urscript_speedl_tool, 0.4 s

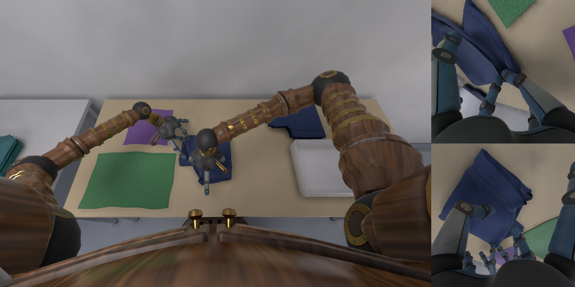R -43 801 314, -6 99 10, -100 -5 -3, 55, tips 0 -37 179, 146 0 157, 0 37 179, -146 0 158. L -168 856 481, 58 81 -6, -81 58 -7, 0, tips 0 8 182, 116 0 177, 0 -11 183, -128 0 172. Base. Camera 1705, 0 89 47, 100 0 0

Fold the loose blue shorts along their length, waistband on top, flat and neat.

speedl(in_tool([0.081, 0.062, 0.066, 0.11, -0.03, 0.00]), a=5) # right
rq_move(183) # right
set_thumb([0.000, 0.000, 0.000]) # right
set_index([0.000, 0.000, 0.000]) # right
set_middle([0.000, 0.000, 0.000]) # right
set_ring([0.000, 0.000, 0.000]) # right
speedl(in_tool([0.000, 0.000, 0.000, 0.00, 0.00, 0.00]), a=5) # left
rq_move(255) # left
set_thumb([0.000, 0.000, 0.000]) # left
set_index([0.000, 0.000, 0.000]) # left
set_middle([0.000, 0.000, 0.000]) # left
set_ring([0.000, 0.000, 0.000]) # left
set_base([0.000, 0.000, 0.000])
